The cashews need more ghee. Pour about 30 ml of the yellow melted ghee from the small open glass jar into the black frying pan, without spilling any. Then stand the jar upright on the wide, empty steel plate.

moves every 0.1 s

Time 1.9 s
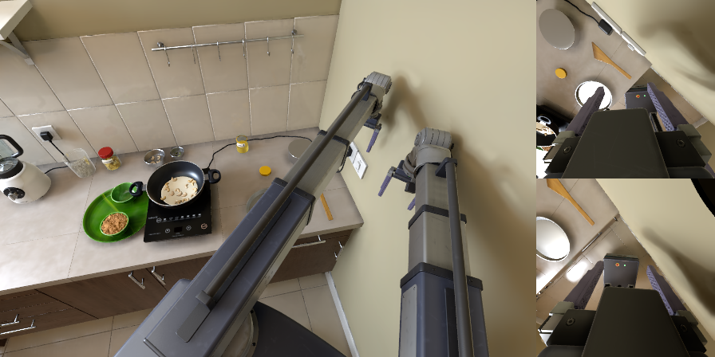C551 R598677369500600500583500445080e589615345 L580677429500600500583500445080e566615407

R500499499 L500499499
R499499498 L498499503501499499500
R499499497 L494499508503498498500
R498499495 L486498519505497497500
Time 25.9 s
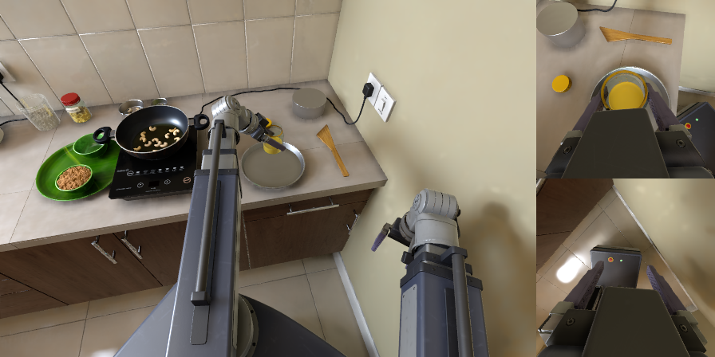C551 R582677323500600500583500445080e574613300 L509662418557576531548500412067e474613374

R500528499e500523500 L500525500e500523500
R500529500e500523500 L500525500e500523500
R500529500e500523500 L500525499e500523500
R501529500e500523500 L500526499e501523499
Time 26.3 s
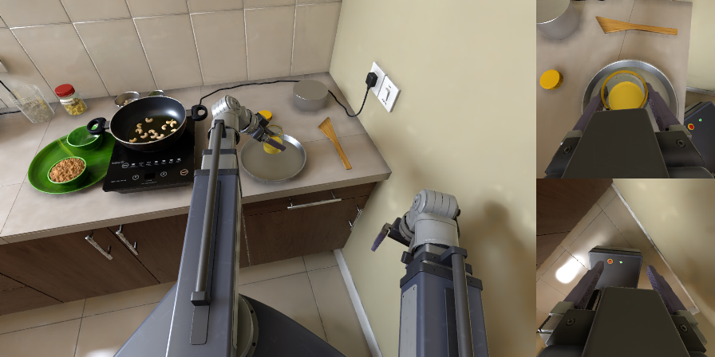C551 R582677323500600500583500445080e574613300 L509662418557576531548500412067e474613374

R501529499e500523500 L500525499e500523500
R500528499e500523500 L500525500e500523500
R500525500e500523500 L500521500e499523499
R500519500e500520500 L500516500e498520498
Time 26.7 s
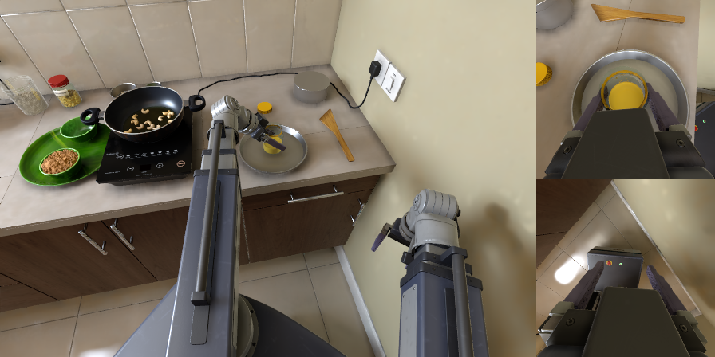C551 R582677323500600500583500445080e574613300 L509662418558575532548500412067e474613373

R501510500e500511500 L500508499e499511498
hold
hold
R500499500
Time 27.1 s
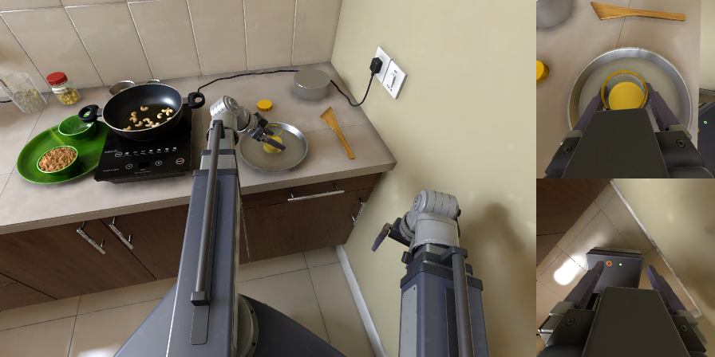C551 R582677323500600500583500445080e574615300 L509661418559574532548500412067e473615373

hold
L501500500500500500513
hold
hold
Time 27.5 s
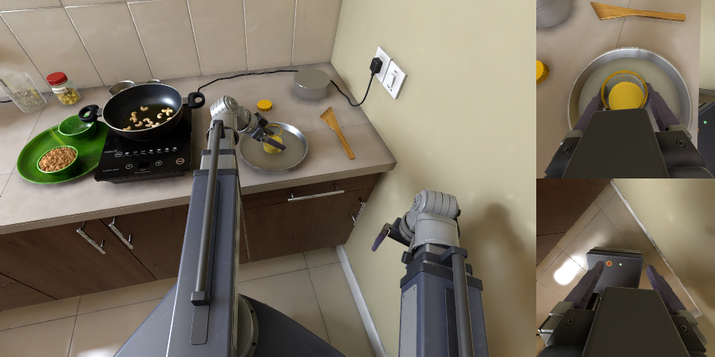C551 R582677323500600500583500445080e574615300 L509661418559574532548500412070e473615373

hold
hold
hold
hold
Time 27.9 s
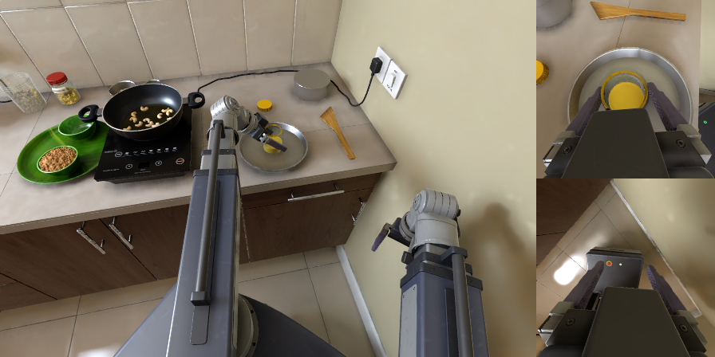C551 R582677323500600500583500445080e574615300 L509661418558575532548500412080e474615373

hold
L500499500
L499498499501500499500
L498495498502500498500
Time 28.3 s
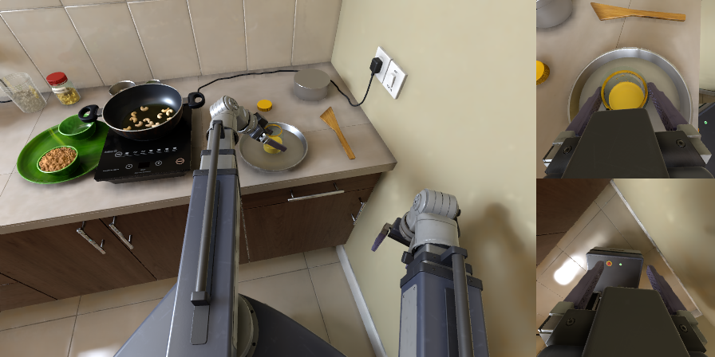C551 R582677323500600500583500445080e574615300 L509661418559574532548500412080e473615373

L495491497503500495500
L492485496504500492500
L489479494506500489500
L487473491508500486500
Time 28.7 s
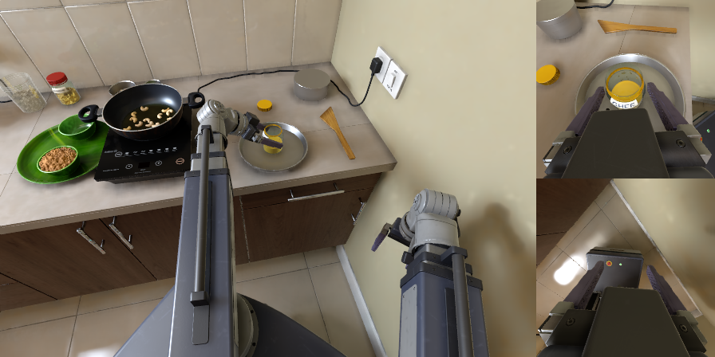C551 R582677323500600500583500445080e574615300 L505655416568564537548500412080e467615369

L484468490509500484500
L483464490509500483500
L482462490509500483500
L483461490509500483500
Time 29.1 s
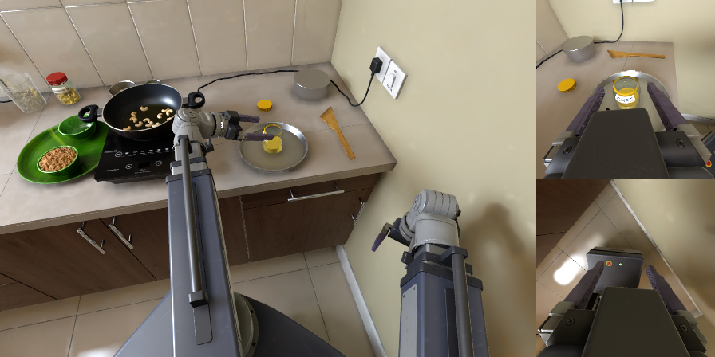C551 R582677323500600500583500445080e574615300 L498640412580541544548500412080e456615361

L484462491509500484500
L486465492508500486500
L489473494506500489500
L493482496504500493500
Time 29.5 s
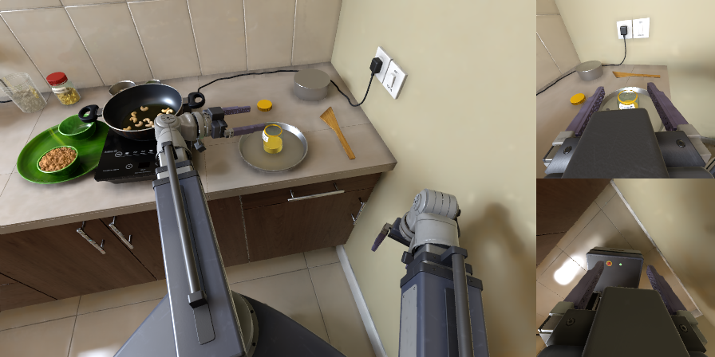C551 R582677323500600500583500445080e574615300 L492628409585522547548500412080e448615356

L497490498502500496500
hold
hold
hold
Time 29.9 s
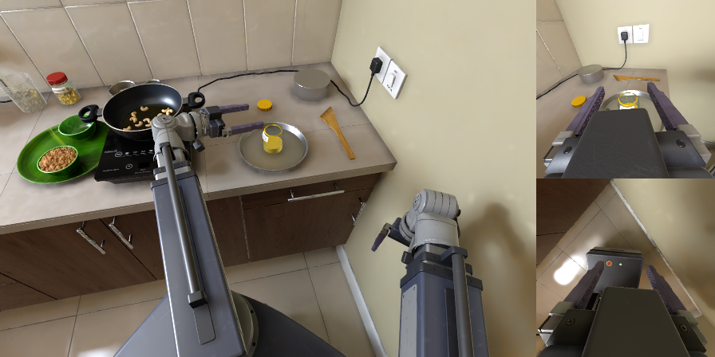C551 R582677323500600500583500445080e574615300 L491627409586519548548500412080e447615355

hold
hold
L500499500
hold
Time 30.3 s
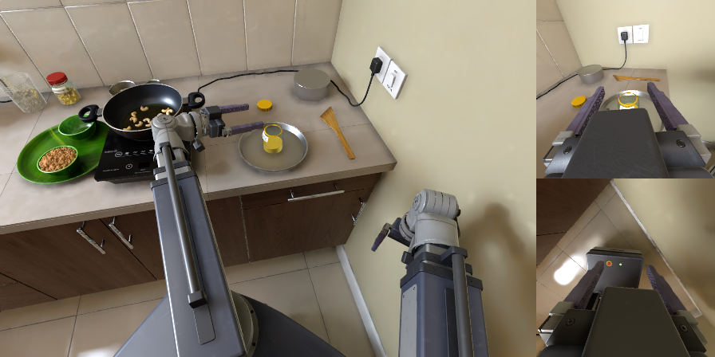C551 R582677323500600500583500445080e574615300 L491627409586519548548500412080e447615356

hold
L501499500
hold
hold
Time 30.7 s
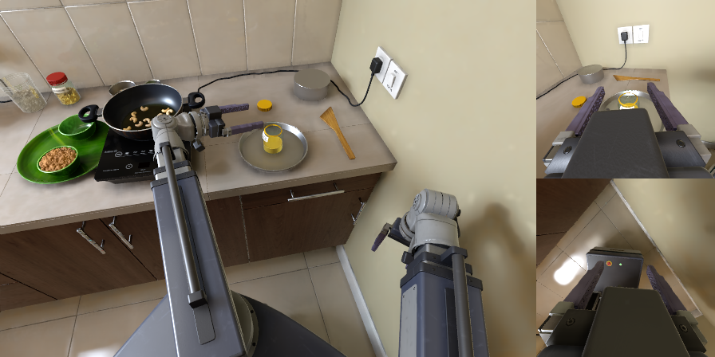C551 R582677323500600500583500445080e574615300 L491627409586519548548500412080e447615356

hold
hold
hold
hold
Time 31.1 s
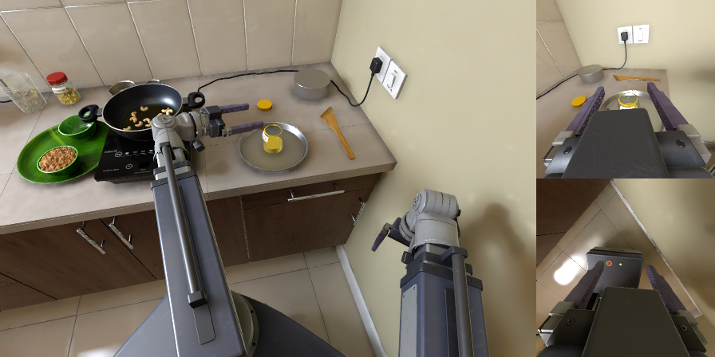C551 R582677323500600500583500445080e574615300 L491627409586519548548500412080e447615356

hold
hold
hold
hold
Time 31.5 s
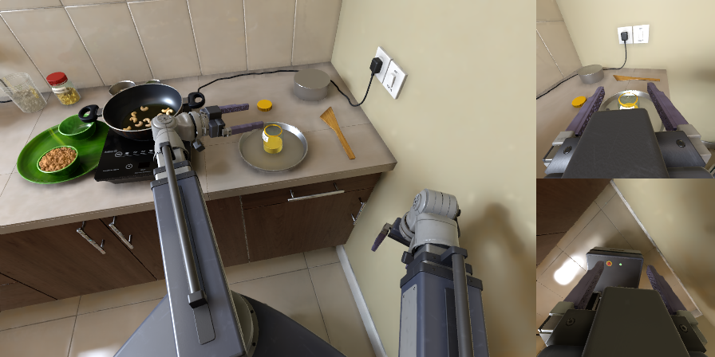C551 R582677323500600500583500445080e574615300 L491627409586519548548500412080e447615356

hold
hold
hold
hold
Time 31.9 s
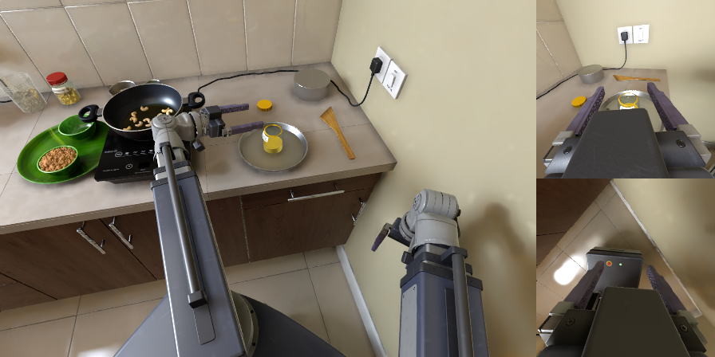C551 R582677323500600500583500445080e574615300 L491627409586519548548500412080e447615356

done
